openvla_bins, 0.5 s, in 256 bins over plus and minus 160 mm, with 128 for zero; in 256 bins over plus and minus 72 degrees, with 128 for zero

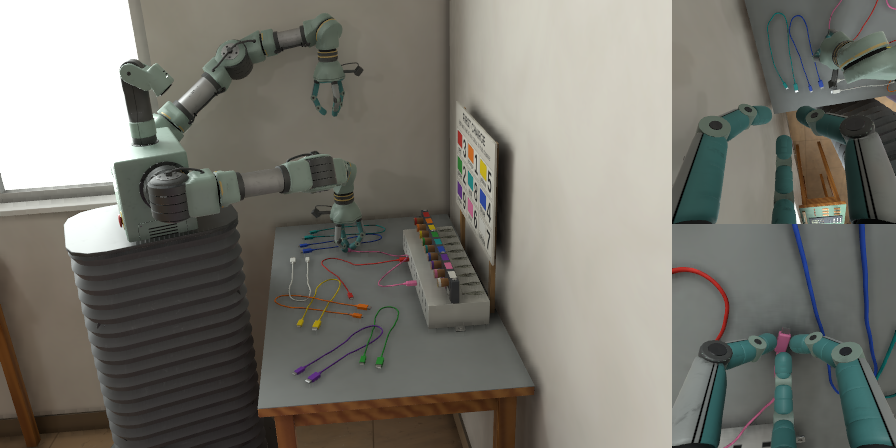R 39 67 2093, 9 90 42, 59 -38 71, 12, tips 0 -17 145, 13 8 145, -9 5 142. L -13 -346 2076, 7 92 39, 37 34 -86, 30, tips 0 23 147, 20 -11 147, -20 -11 147. Camera 902, -7 -92 -39

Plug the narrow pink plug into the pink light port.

128 128 128 128 128 128 59 128 127 128 129 128 128 125 130 129 128 128 128 128 128 128 55 128 128 128 128 128 128 128 128 128
